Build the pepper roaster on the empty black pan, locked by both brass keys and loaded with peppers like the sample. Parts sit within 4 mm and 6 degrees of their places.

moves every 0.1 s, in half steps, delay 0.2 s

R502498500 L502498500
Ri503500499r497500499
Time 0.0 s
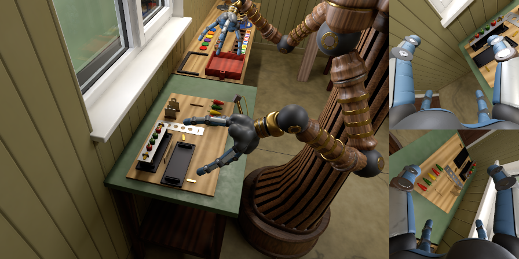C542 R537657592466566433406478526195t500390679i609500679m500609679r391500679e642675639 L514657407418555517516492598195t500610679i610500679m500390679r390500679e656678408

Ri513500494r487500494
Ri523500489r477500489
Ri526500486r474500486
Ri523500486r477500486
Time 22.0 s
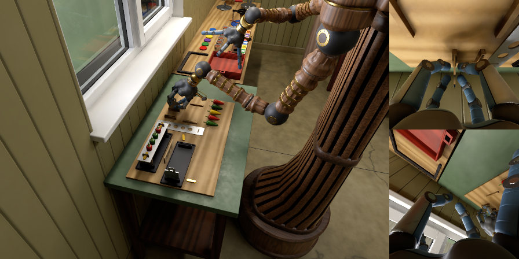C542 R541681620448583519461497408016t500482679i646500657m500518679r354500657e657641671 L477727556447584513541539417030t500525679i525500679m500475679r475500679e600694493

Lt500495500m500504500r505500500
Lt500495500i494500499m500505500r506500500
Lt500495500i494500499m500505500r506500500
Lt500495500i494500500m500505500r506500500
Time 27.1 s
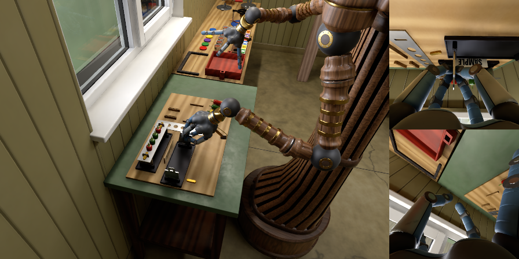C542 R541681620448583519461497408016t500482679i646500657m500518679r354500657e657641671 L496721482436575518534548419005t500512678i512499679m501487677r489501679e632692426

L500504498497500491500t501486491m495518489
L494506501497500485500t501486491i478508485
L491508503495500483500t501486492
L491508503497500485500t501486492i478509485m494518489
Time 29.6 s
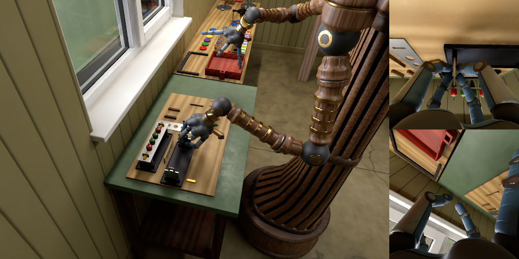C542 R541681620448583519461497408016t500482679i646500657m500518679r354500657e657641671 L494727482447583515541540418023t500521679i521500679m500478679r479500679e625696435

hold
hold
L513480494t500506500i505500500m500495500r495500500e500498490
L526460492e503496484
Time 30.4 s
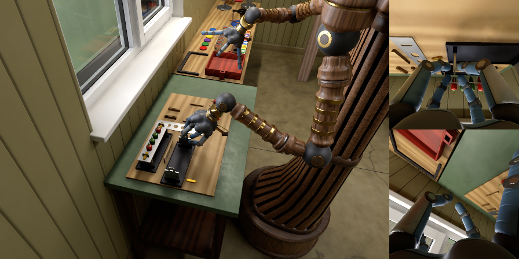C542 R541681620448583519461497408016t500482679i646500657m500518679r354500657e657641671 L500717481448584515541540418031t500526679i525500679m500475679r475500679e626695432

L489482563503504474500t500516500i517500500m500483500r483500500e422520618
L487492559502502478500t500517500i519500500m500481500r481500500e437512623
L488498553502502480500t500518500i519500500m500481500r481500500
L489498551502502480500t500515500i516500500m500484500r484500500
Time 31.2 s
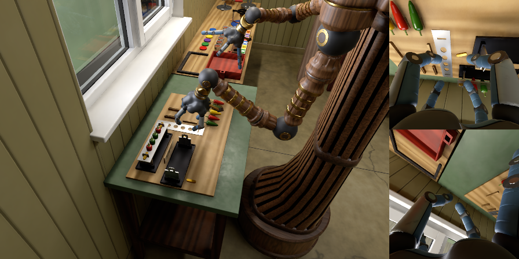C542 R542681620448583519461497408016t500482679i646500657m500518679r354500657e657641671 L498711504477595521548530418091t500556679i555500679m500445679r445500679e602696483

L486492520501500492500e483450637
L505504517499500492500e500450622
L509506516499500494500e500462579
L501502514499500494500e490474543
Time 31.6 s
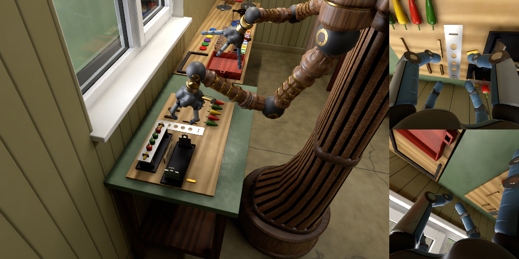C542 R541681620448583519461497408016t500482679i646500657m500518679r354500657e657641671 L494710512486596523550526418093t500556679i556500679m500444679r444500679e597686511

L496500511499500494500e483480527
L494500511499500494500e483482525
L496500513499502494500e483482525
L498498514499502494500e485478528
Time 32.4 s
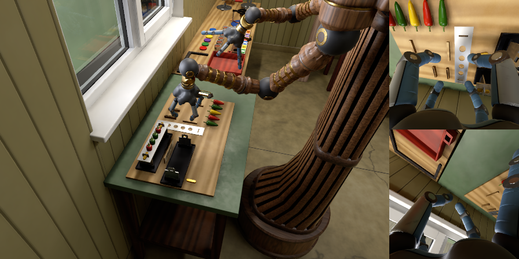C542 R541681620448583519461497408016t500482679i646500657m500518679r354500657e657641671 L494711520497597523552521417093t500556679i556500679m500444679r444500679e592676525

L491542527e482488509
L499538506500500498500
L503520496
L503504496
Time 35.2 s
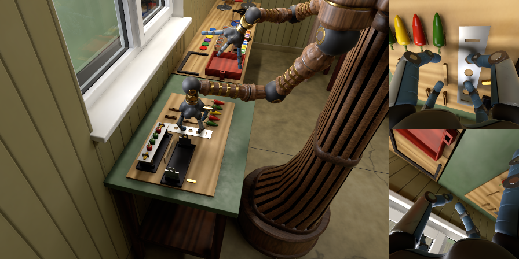C542 R541681620448583519461497408016t500482679i646500657m500518679r354500657e657641671 L504734521506597522552516416093t500556679i556500679m500444679r444500679e602682520

hold
hold
L494482497500500502500t500501500
L487464492493500503500
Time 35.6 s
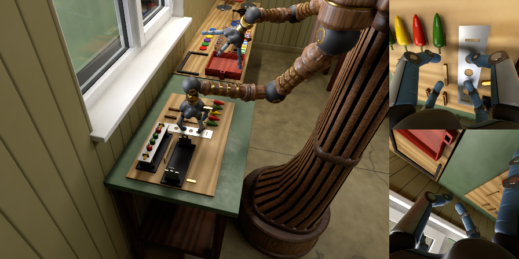C542 R541681620448583519461497408016t500482679i646500657m500518679r354500657e657641671 L504734521506597522552516416093t500556679i556500679m500444679r445501679e602682520

L477470482483500505500t500500499r499500500
L470488472474500508500t500499499r499499500
L471498470472500507500
L478500476479500506500r499499500
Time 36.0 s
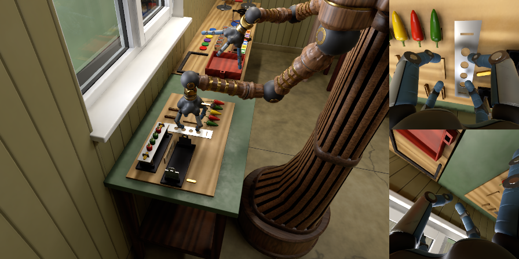C542 R541681620448583519461497408016t500482679i646500657m500518679r354500657e657641671 L499729517503599510552508415094t500557679i556500679m500444679r445501679e599682520

L488500488489500504500
hold
L503498496
hold
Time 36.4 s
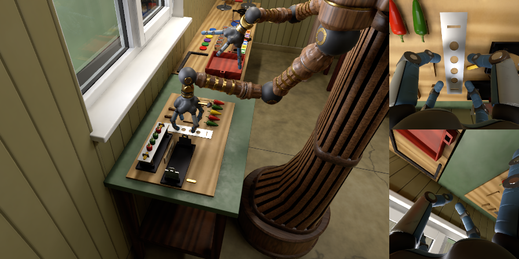C542 R541681620448583519461497408016t500482679i646500657m500518679r354500657e657641671 L496729514500600500552500414093t500556678i556500679m500444679r444500679e597682519

L501502496
L501516496500498500500
L501530496e502500500
L500534498
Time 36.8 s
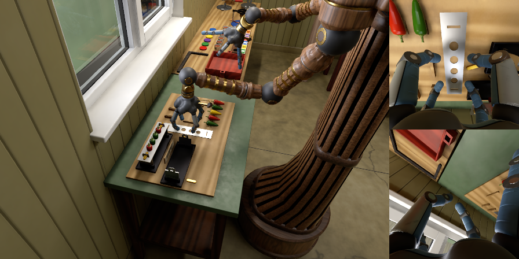C542 R541681620448583519461497408016t500482679i646500657m500518679r354500657e657641671 L496730513500600500552500415093t500556678i556500679m500444679r444500679e598682518

L502532500
L503520496
hold
hold
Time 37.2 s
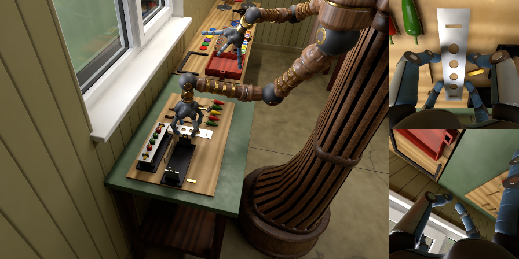C542 R541681620448583519461497408016t500482679i646500657m500518679r354500657e657641671 L496737513500600500552500415093t500556678i556500679m500444679r444500679e599683517

Lt500498500i498500500m500502500r503500500
Lt500496500i495500500m500505500r505500500
hold
Lt500496500i495500500m500504500r505500500
Lt500496500i495500500m500504500r505500500
Lt500496500m500504500r505500500
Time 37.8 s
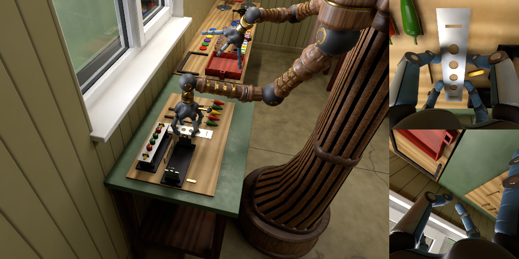C542 R541681620448583519461497408016t500482679i646500657m500518679r354500657e657641671 L496737513500600500553500415085t500553678i552500679m500448679r448500679e599683517

Lt500496500i495500500m500504500r505500500
Lt500496500i495500500m500505500r505500500
Lt500496500i500501500m499500500r500499500
Lt500496501
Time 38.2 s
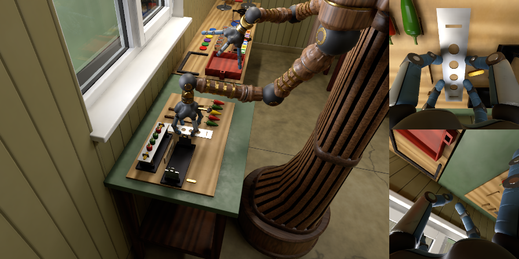C542 R541681620448583519461497408016t500482679i646500657m500518679r354500657e657641671 L496737513500600500553500415076t500546678i549499679m501451679r452501679e599683517

Lt500496501m499499500
Lt500495500
Lt500494500
Lt500493500
Lt500497499i496501499m500504499r503500499
Lt500493497i490502497m500511497r510500497
Lt500489495i483502495m499518495r516500495
Lt500488495i481502495m499519495r516500495
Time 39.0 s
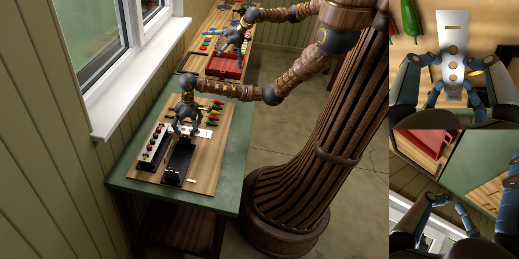C542 R541681620448583519461497408016t500482679i646500657m500518679r354500657e657641671 L496736513500600500552500415074t500542680i551498679m501449679r454500678e599683517

Lm498517495
Li483504495
hold
hold
L502474498
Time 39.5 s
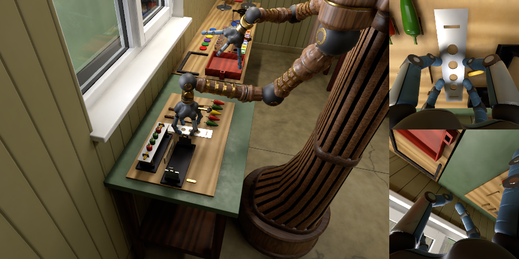C542 R541681620448583519461497408016t500482679i646500657m500518679r354500657e657641671 L496737513500600500552500415070t500541679i548495679m503452679r455502678e599683517

L502446498
L500422500e481480527
L500410498e477464549
L501406494500496500500e476442575
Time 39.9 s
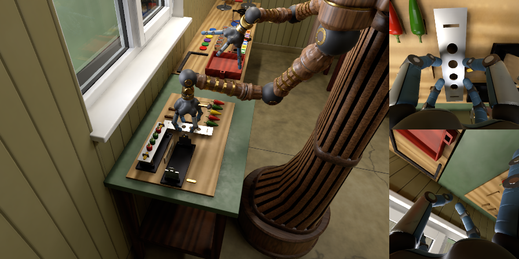C542 R541681620448583519461497408016t500482679i646500657m500518679r354500657e657641671 L496727513500600500552500415068t500541679i548494679m504453679r456504678e597681519

L500410488500492500500e474426589
L498420475500482500500e468420586
L495432462498472500500e464418575
L494454454498466500500e462418564
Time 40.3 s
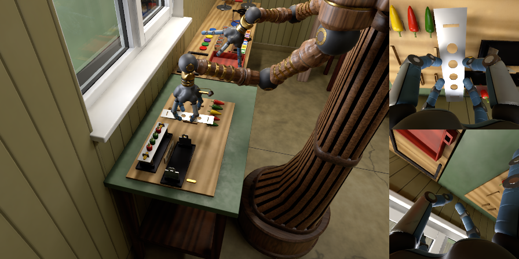C542 R541681620448583519461497408016t500482679i646500657m500518679r354500657e657642671 L495708511499600501558501419068t500541679i548494679m504453679r456504678e592667536

L495476450500462500500e462420554
L495486448500462500500e461422546
L495490448498462500500e459424537
L495492450498462500500e460446519
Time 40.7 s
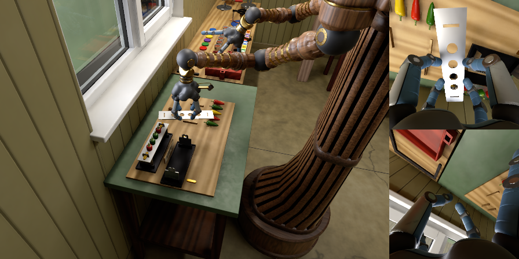C542 R541681620448583519461497408016t500482679i646500657m500518679r354500657e657641671 L494702501499600501578501438068t500541679i548494679m504453679r456504678e585650549

L495494450498464500500e463472501
L493494448498464500500e465484494
L493496450500462500500e465488492
L495496450500462500500e465488492
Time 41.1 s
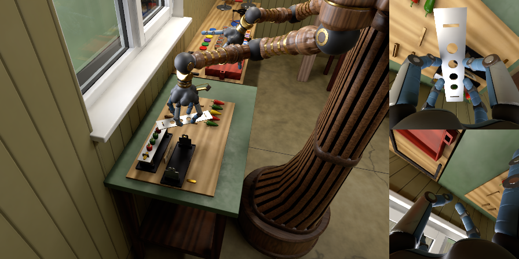C542 R541681620448583519461497408016t500482679i646500657m500518679r354500657e657641671 L492701490500600500593500462068t500541679i548494679m504453679r456504678e576642550

L495496450498464500500e465488490
L495496450498464500500e466488488
L494498452500464500500e464486487
L495498450500464502500e462486485
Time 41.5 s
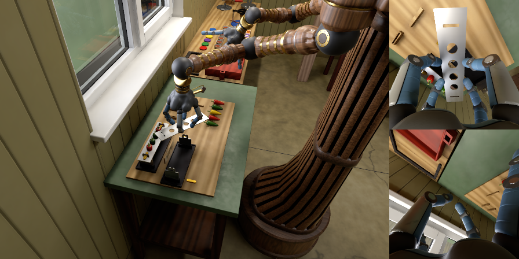C542 R541681620448583519461497408016t500482679i646500657m500518679r354500657e657641671 L491701480500600499600500490068t500541679i548494679m504453679r456504678e569640548

L495500450500464502500
L495500450500464500500
L495502450500464500500
L495504450500464500500
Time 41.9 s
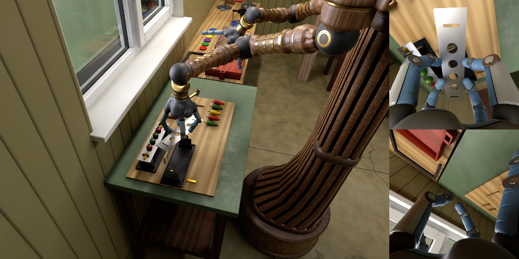C542 R541681620448583519461497408016t500482679i646500657m500518679r354500657e657642671 L489701469500600500598500519068t500541679i548494679m504453679r456504678e561637545

L494508452500464500500
L496516457500466502500
L497526461500472502500e477498482
L498534475500484500500e486504485
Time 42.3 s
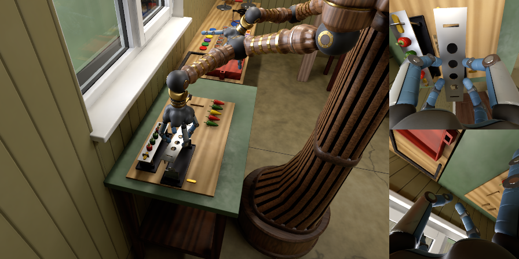C542 R541681620448583519461497408016t500482679i646500657m500518679r354500657e657642671 L488704459500600500589500545068t500541679i548494679m504453679r456504678e554636540

L500534490500494500500e498512489
L503522496e503510496
hold
hold
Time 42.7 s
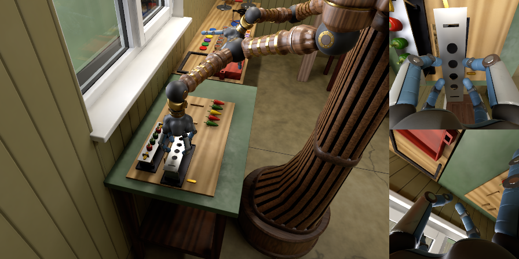C542 R541681620448583519461497408016t500482679i646500657m500518679r354500657e657641671 L487712456500600500585500552068t500541679i548494679m504453679r456504678e552638537

hold
L503500496502504500500
L505506495504508501500
L505512497
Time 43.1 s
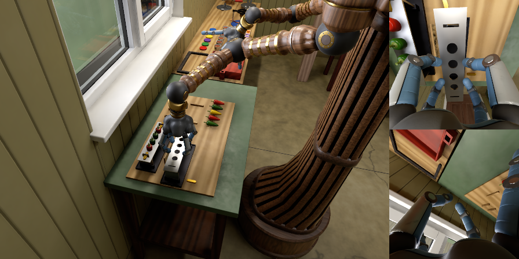C542 R541681620448583519461497408016t500482679i646500657m500518679r354500657e657642671 L488712456500600500586500551068t500541679i548494679m504453679r456504678e552638537

L503514496502502500500
L502516498
L502516498
L502516498
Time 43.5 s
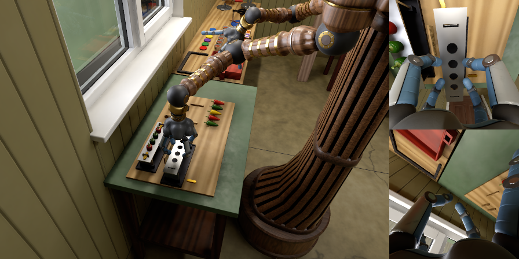C542 R541681620448583519461497408016t500482679i646500657m500518679r354500657e657642671 L488715456500600502588499548068t500541679i548494679m504453679r456504678e552640536

L501514496
L501506496
hold
hold
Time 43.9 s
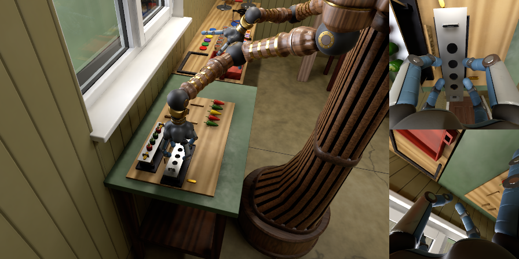C542 R541681620448583519461497408016t500482679i646500657m500518679r354500657e657641671 L488719456500600502588499548068t500541679i548494679m504453679r456504678e553641536

hold
hold
L500500498
hold
hold
L500496498
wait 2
L503498496
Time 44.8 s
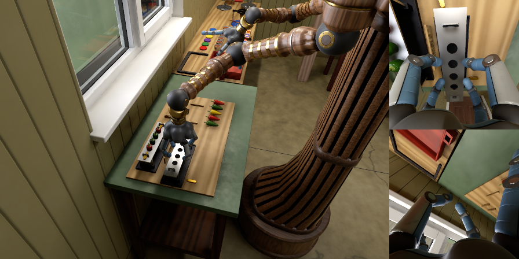C542 R541681620448583519461497408016t500482679i646500657m500518679r354500657e657642671 L488719456500600502588499548068t500541679i548494679m504453679r456504678e553641536

L503500496i484504495m496514495
Lt500493497i487504496m496511496r510496496
Lt500503499i497504498m496501498r500496499
Lt500513500i506504500m496493500r490496501
Lt500515500i509504500m496490500r487496501
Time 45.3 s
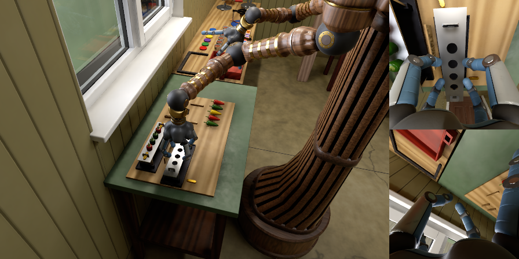C542 R541681620448583519461497408016t500482679i646500657m500518679r354500657e657642671 L488719456500600502588499548068t500541678i548494679m504453679r456504678e553641535

Lt500513501i510505501m496489501r487496501
Lt500505501i506503501m499494501r493499501
Li502502500r498500500
Lm501500500
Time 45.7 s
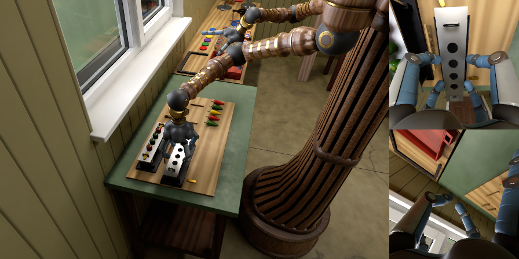C542 R541681620448583519461497408016t500482679i646500657m500518679r354500657e657642671 L488719456500600502588499548092t500556679i556499679m500444679r444500679e553641535

Lr501500500
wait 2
L502474498
L503450496502498500500t500496499i498500500m500503500r503500500
L505440493504488501500t500490499i492500500m500508500r508500500
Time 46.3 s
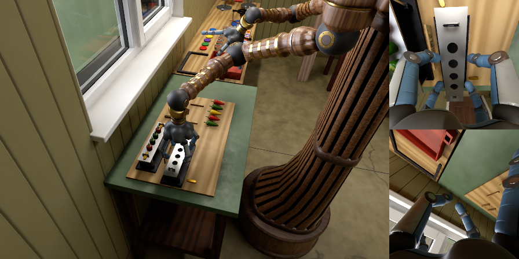C542 R541681620448583519461497408016t500482679i646500657m500518679r354500657e657642671 L488717456500600502588499548093t500556679i556500679m500443679r443500679e553641536

L509446485508478501500t500487500i489500500m500512500r512500500
L508464479509472504500t500488500i489500500m500512500r512500500e469462494
L511486475509468506500t500489500i489500500m500512500r512500500
L510498477511466506500t500488500i489500500m500512500r512500500
